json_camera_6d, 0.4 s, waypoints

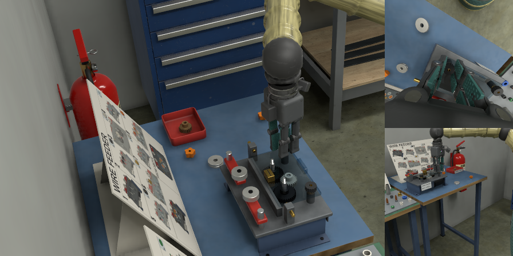R 213 37 1359, 11 79 60, 45 50 -74, 21. Camera 1009, -11 -79 -61
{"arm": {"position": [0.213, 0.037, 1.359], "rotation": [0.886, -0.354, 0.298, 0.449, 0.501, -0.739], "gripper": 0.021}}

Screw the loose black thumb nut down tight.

{"arm": {"position": [0.212, 0.038, 1.359], "rotation": [0.922, 0.144, -0.359, -0.369, 0.602, -0.708], "gripper": 0.000}}
